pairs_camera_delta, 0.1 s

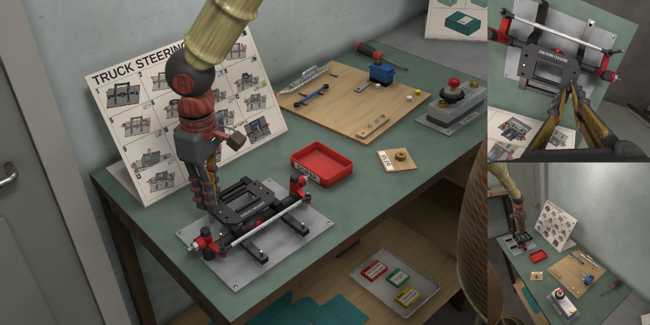R -66 72 1005, 8 79 61, -49 56 -66, 13. Base. Camera 1621, -7 -79 -61

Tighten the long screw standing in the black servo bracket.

position x=+0 y=+0 z=+0 rotation rx=+0.0 ry=+0.4 rz=+0.2 grip=-5 | base forward=+0 left=+0 turn_left=+0.0
